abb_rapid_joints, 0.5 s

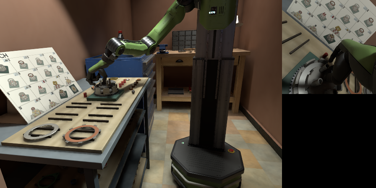R joints 19 38 76 -81 64, 509 -546 889, 0 -5 -100, 30 -95 5, 7, tips 17 30 107, 18 61 108, 7 43 70, -10 41 61. Torso joints 762. Base. Camera 1240 -11 1121, -88 -36 -31, -36 93 -5
MoveAbsJ [19.3,38.2,75.8,-80.9,63.9], vmax, fine, tool0;
g_MoveTo 6.9;
Set_thumb [17.2,30.2,107.2];
Set_index [17.9,60.7,108.1];
Set_middle [6.8,43.5,69.6];
Set_ring [-9.9,40.6,61.1];
Set_torso [762.3];
Set_base [0.0,0.0,0.0];

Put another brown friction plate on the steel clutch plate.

MoveAbsJ [20.0,39.1,78.1,-84.3,63.8], vmax, fine, tool0;
g_MoveTo 7.0;
Set_thumb [17.1,30.7,106.5];
Set_index [17.5,61.4,108.1];
Set_middle [6.8,43.5,70.7];
Set_ring [-9.9,40.6,62.0];
